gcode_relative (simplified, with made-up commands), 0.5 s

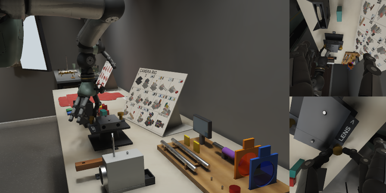R 354 117 100, -1 -1 -100, -81 -58 2, 22, tips 0 -21 145, 23 89 139, 0 19 146, -23 90 139. L 452 354 279, -1 -48 -88, 100 0 -1, 126, tips 0 76 145, 23 -74 147, 0 -74 147, -23 -74 147. Base. Camera 207 -990 406, 33 92 -21, 94 -35 -5

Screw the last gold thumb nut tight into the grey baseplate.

T1 G91 G1 X-0.3 Y0.0 Z0.0 A0.2 B-0.9 C-56.6 S7.1
T1 M100 (index) 0.0 -8.2 3.9
T1 M100 (ring) 0.0 -2.1 1.5
